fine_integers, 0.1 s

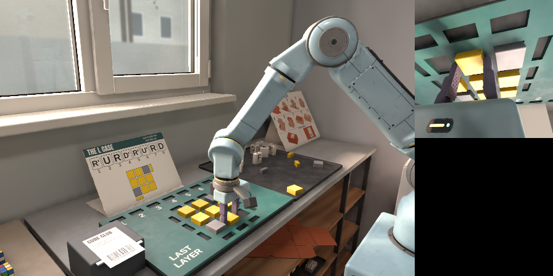R 471 274 37, 0 0 -100, 0 100 0, 37. Camera 40 817 445, 65 -71 -26, -73 -68 1
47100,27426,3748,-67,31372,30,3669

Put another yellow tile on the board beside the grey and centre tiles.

47097,27421,3735,-61,31373,43,5169
